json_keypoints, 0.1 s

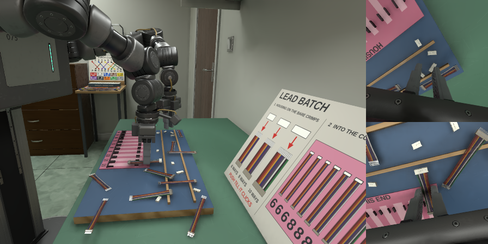R 538 -57 42, -4 -1 -100, 30 -95 0, 17. L 535 237 60, 1 0 -100, 49 87 1, 21. Camera 750 -638 339, -16 95 -28, 98 18 2
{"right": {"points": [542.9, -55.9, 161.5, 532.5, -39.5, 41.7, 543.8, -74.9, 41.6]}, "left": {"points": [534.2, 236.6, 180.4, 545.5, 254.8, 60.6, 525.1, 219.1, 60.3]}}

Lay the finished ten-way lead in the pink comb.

{"right": {"points": [514.2, -65.1, 167.4, 508.6, -56.1, 47.5, 514.7, -75.2, 47.5]}, "left": {"points": [525.6, 250.3, 177.2, 531.0, 270.0, 57.2, 520.9, 230.1, 57.2]}}
